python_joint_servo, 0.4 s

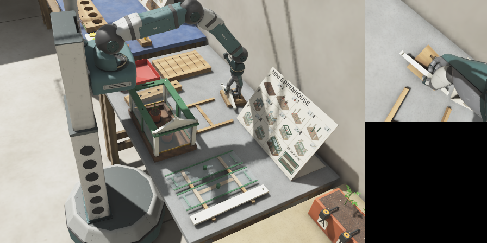R joints -2 71 69 40 4, 616 33 45, -60 2 -80, 80 -3 -60, 0, tips 17 54 118, 23 67 93, 5 70 98. Torso joints 768. Base. Camera -105 -1309 1233, 26 69 -68, 95 -31 5
arm.servo_j([-0.028, 1.240, 1.201, 0.704, 0.064])
arm.gripper.move(0.000)
arm.move_thumb(0.017, 0.054, 0.118)
arm.move_index(0.023, 0.067, 0.093)
arm.move_middle(0.005, 0.070, 0.098)
torso.move(0.768)
base.move(0.000, 0.000, 0.000)

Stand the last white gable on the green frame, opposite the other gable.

arm.servo_j([-0.028, 1.203, 1.232, 0.710, 0.056])
arm.move_thumb(0.019, 0.068, 0.108)
arm.move_index(0.023, 0.065, 0.094)
arm.move_middle(0.005, 0.068, 0.099)
